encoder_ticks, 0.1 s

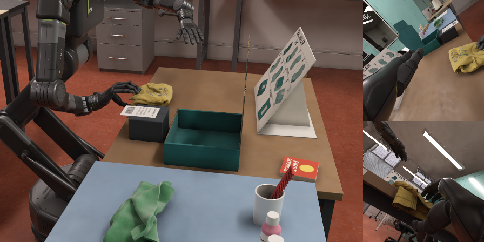R joints 4 29 -88 92 -108 -98 116, 260 -93 759, 97 -1 -26, 26 0 97, 60, tips 15 9 124, 21 84 125, 4 84 125, -13 85 122, -28 87 109. L joints 49 56 -58 112 99 -40 -38, 426 105 905, 12 -37 -92, -28 88 -38, 30, tips 56 -104 74, 27 -143 97, 5 -154 101, -17 -145 97, -40 -123 85. Torso joints 284. Base. Camera 685 -1744 1468, -13 89 -43, 99 16 3
2094,2381,1046,3091,819,936,3373,60,15,9,124,21,84,125,4,84,125,-13,85,122,-28,87,109,2609,2688,1392,3323,3176,1588,1616,30,56,-104,74,27,-143,97,5,-154,101,-17,-145,97,-40,-123,85,284,0,0,2048

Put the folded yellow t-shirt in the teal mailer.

2100,2384,1049,3096,825,943,3373,60,15,9,124,21,84,125,4,84,125,-13,85,122,-28,86,109,2625,2701,1409,3287,3198,1560,1607,29,56,-104,74,27,-144,97,5,-154,102,-17,-145,97,-39,-123,85,284,0,0,2048
